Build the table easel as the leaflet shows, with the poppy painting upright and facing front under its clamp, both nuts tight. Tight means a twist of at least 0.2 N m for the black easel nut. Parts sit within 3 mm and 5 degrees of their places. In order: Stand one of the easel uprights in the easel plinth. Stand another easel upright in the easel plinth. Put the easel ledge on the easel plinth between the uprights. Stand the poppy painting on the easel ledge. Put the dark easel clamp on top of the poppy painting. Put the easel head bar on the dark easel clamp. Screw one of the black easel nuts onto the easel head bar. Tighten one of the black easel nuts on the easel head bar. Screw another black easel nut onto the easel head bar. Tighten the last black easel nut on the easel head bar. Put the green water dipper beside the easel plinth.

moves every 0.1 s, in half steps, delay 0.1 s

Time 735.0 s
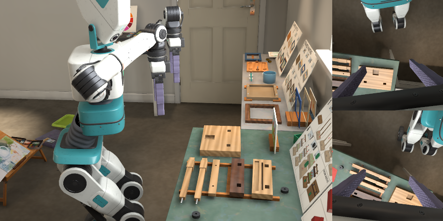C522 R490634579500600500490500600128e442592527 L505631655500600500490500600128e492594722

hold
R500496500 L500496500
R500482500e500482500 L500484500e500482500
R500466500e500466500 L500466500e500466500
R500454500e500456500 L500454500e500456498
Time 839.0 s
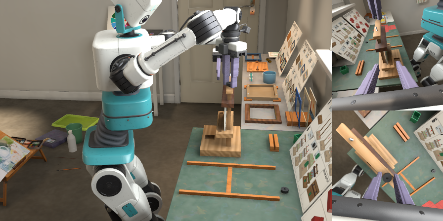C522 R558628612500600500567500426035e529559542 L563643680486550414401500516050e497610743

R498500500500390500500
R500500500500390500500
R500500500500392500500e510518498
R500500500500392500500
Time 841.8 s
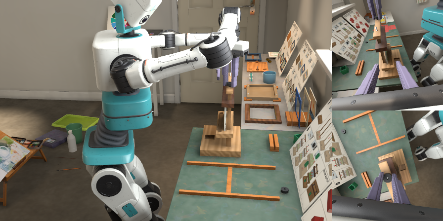C522 R558628612500600500433500575024e537575541 L563643680486550414401500516050e497610743

R500500500500608500500e493480498
R500500500500608500500
R500500500500610500500
R500500500500610500500
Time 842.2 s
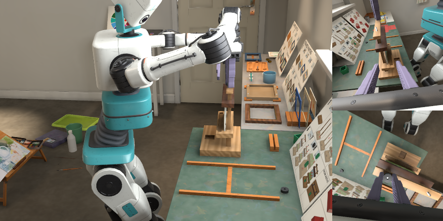C522 R558628612500600500510500600024e535571541 L563643680486550414401500516050e497609743

R502500500500608500500e490476500
R502500500500608500500
R500500500500608500500
R500500500500608500500
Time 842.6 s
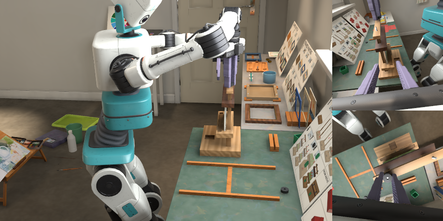C522 R558628612500600500579500561024e534567541 L563643680486550414401500516050e497610743

R500500500500608498500
R500500500500610498500e488474501
R500500500500610500500
R501500498500608500500
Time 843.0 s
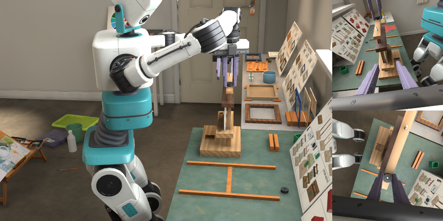C522 R558628612500600500599500483024e532562542 L563643680486550414401500516050e497609743

R501500498500608498500
R500500500500608498500e485472506
R500500500500608500500
R500500500500608500500
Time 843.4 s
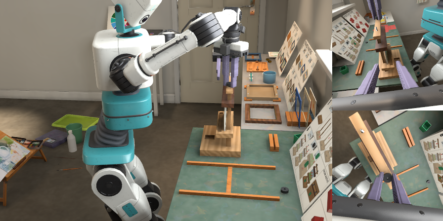C522 R558628612500600501555501416024e529558542 L563643680486550414401500516050e497609743

R500500500500610500500e482472511
R500500500498610500500
R500500500498608500500
R500500500500608500500
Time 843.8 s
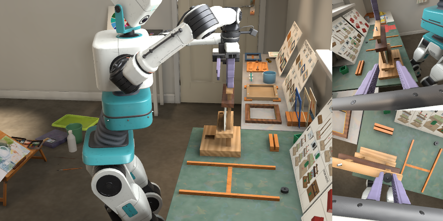C522 R558628612500600500476500403024e525552545 L563643680486550414401500516050e497610743

R500500498500608500500
R500500500500608500500e478468520
R500500500498608500500
R500500500498608500500
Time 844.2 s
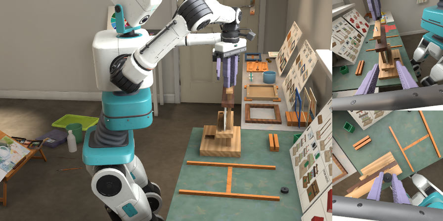C522 R558628612500600500412500452024e521545548 L563643680486550414401500516050e497610743

R500500500500602500500
R500500500500564500500
hold
hold
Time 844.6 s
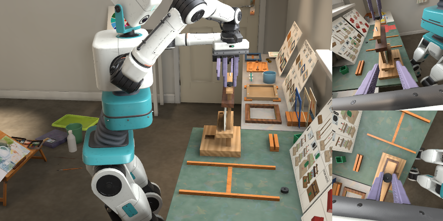C522 R558628612500600500400500499024e518542551 L563643680486550414401500516050e497610743

R500500500500500500500
hold
R500500500500500500510
hold
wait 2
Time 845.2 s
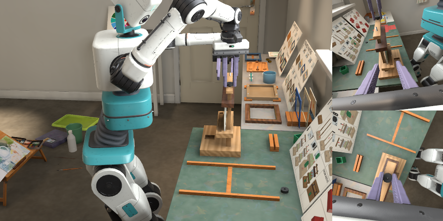C522 R558628612500600500400500499034e518542551 L563643680486550414401500516050e497610743

R500500500500492500500
R500500500500454500500
R500500500500414500500
R500500500500396500500
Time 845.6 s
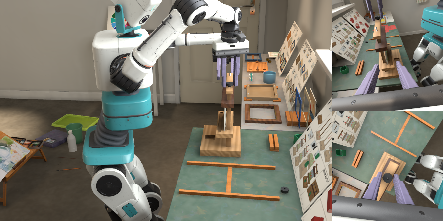C522 R558628612500600500406500465034e520545549 L563643680486550414401500516050e497610743

R500500500500392500500
R500500500500392500500e519524485
R502500500500392500500
R500500500500390500500
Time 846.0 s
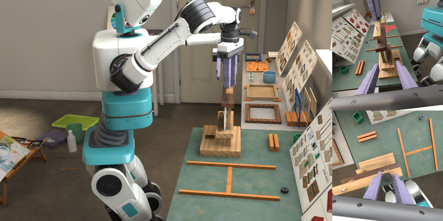C522 R558628612500600500461500408034e525551545 L563643680486550414401500516050e497609743

R500500500500392500500
R500500500500392500500
R500500500500392500500e513522493
R500500500500392500500
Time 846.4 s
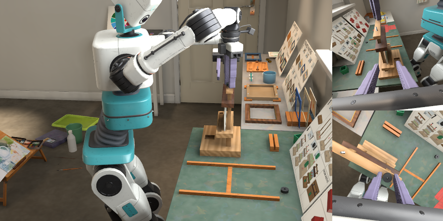C522 R558628612500600500541500409034e528557543 L563643680486550414401500516050e497610743

R500502500500392500500
R500502500500392500500
R500500500500392500500e509520496
R500500500500392500500
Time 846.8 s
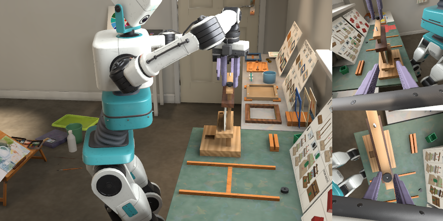C522 R558628612500600500595500468034e531562542 L563643680486550414401500516050e497610743

R500500500500392500500
R500500500500392500500
R500500500500390500500e508516500
R500500500500390500500
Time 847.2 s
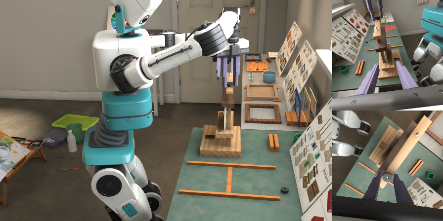C522 R558628612500600500588500548034e533567541 L563643680486550414401500516050e497610743

R500500500498392500500
R500500500498392500500
R500500500500392500500e506514499
R498502500500392500500
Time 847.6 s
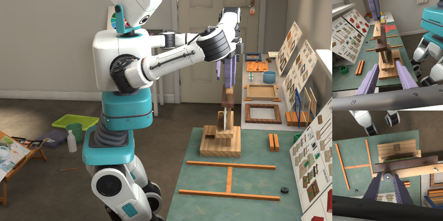C522 R558628612500600500525500597034e535571541 L563643680486550414401500516050e497610743

R500500500500392500500
R500500500500392500500
R500500500500392500500
R500502500498390500500e505512503
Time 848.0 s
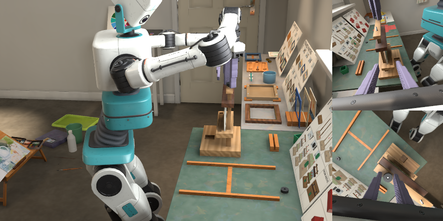C522 R558628612500600501446500584034e537575541 L563643680486550414401500516050e497610743

R500500502500398500500
R500500500500438500500
R500500498500478498500
R500500500
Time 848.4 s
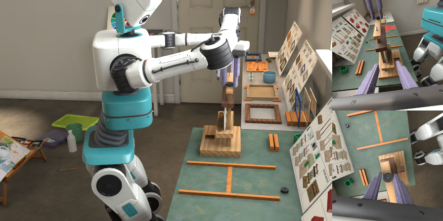C522 R558628612500600500412500548034e537577541 L563643680486550414401500516050e497609743

R500500502500500500466
hold
hold
hold
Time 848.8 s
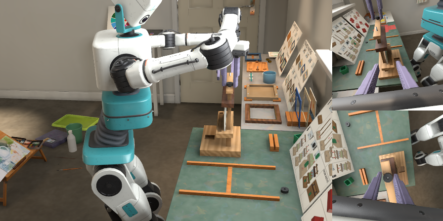C522 R558628612500600500412500548025e537577541 L563643680486550414401500516050e497609743

hold
hold
R500500500500508500500
R500500498500546500500
R500500498500586500500
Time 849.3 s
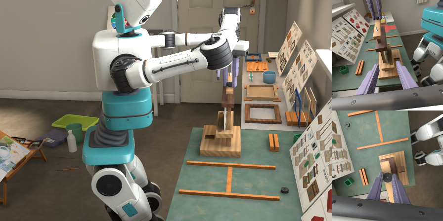C522 R558628612500600500416500554025e537576541 L563643680486550414401500516050e497609743

R500500500500606500500e494480499
R500500500500608500500
R500500500500608500500
R500500500500610500500
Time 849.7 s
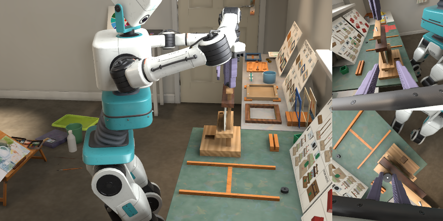C522 R558628612500600500478500598025e536573541 L563643680486550414401500516050e497609743

R500500500500610500500e492480500
R500500500500608500500
R500500500500608500500
R500500500500608500500e490478500
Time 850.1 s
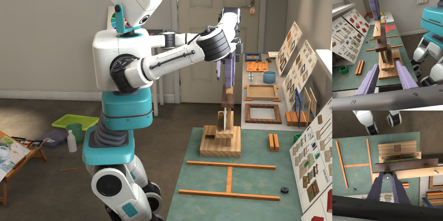C522 R558628612500600500557500582025e534569541 L563643680486550414401500516050e497610743

R500500500500608500500
R500500500500608500500
R502500500500610500500
R500500500500610500500e488476503
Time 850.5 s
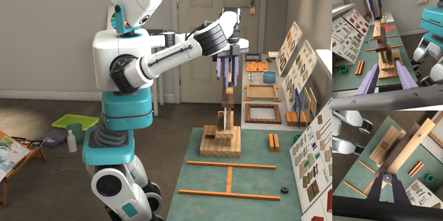C522 R558628612500600500599500514025e532565541 L563643680486550414401500516050e497610743

R500500500500608500500
R500500500500608500500
R500500500500608500500
R500500500500608500500e485472506
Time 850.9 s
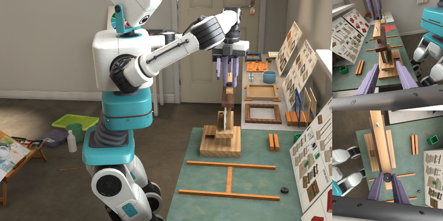C522 R558628612500600500577500437025e530560542 L563643680486550414401500516050e497610743

R500500500500608500500
R500500500500608500500
R500500500500610500500
R500500500500610500500e482470513
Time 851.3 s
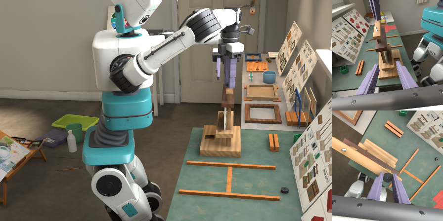C522 R558628612500600500507500400025e527554544 L563643680486550414401500516050e497610743

R500500500500608500500
R500500500500608500500
R502500500500608500500
R502500500500608500500
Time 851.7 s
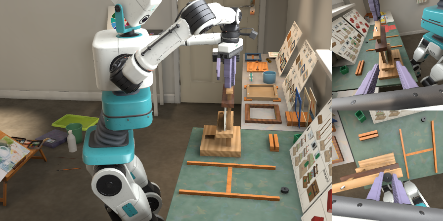C522 R558628612500600500431500428025e523548547 L563643680486550414401500516050e497609743

R500500500500608500500e475468523
R500500500500602500500
R500500500500564500500
hold
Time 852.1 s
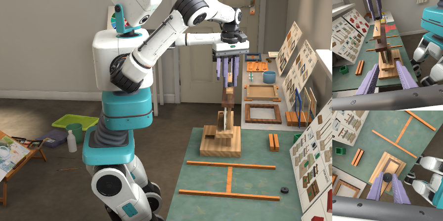C522 R558628612500600500400500495025e518543551 L563643680486550414401500516050e497610743

hold
R500498500500500500500
hold
R500500500500500500510
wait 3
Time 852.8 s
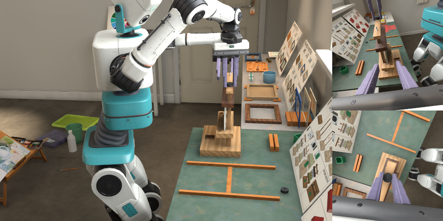C522 R558628612500600500400500499026e518542551 L563643680486550414401500516050e497610743

hold
hold
R500500500500492500500
R500500500500454500500
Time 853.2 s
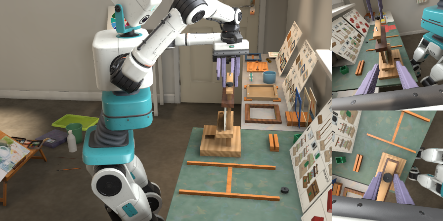C522 R558628612500600500400500496035e518543551 L563643680486550414401500516050e497610743

R500500500500414500500
R501500498500396500500
R502500500500392500500
R500500500500392500500
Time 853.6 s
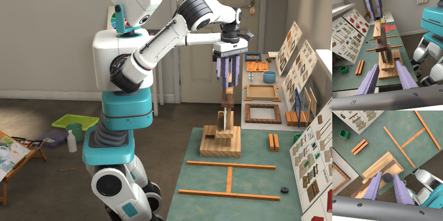C522 R558628612500600500428500431035e523549546 L563643680486550414401500516050e497610743

R500500500500392500500
R500500500500390500500e514522490
R500500500500392500500
R498500500500392498500
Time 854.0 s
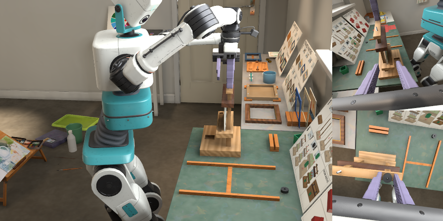C522 R558628612500600500501500400035e527554544 L563643680486550414401500516050e497610743

R500502500500392500500
R500502500500392500500
R500500500500392500500e511520493
R500500500500392500500
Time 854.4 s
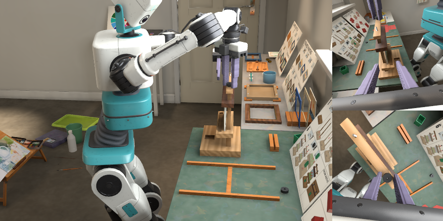C522 R558628612500600500574500433035e530560542 L563643680486550414401500516050e497610743

R500500500500392500500
R500500500500392500500
R500500500500392500500e510520498
R500500500500392500500
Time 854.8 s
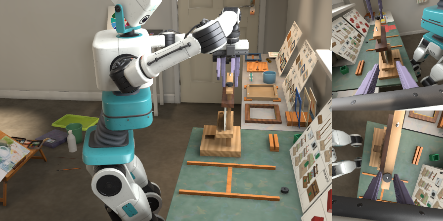C522 R558628612500600500600500509035e532565541 L563643680486550414401500516050e497610743

R500500500498390500500
R500502500498390500500
R498500500500392500500e506514501
R500500500500392500500
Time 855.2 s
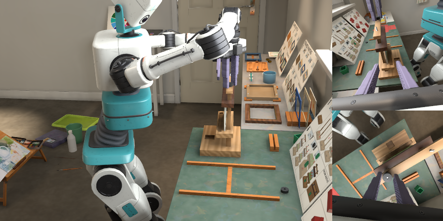C522 R558628612500600500561500579035e534569541 L563643680486550414401500516050e497610743

R500500500500392500500
R500502500500392500500
R500500500500392500500e507514502
R500500500498392500500
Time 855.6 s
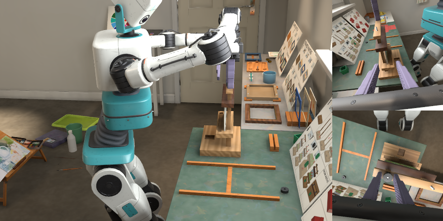C522 R558628612500600501484499599035e536573541 L563643680486550414401500516050e497609743

R500500500498392500500
R500502500500390500500
R500500500500398500500e502510501
R500500500500438500500
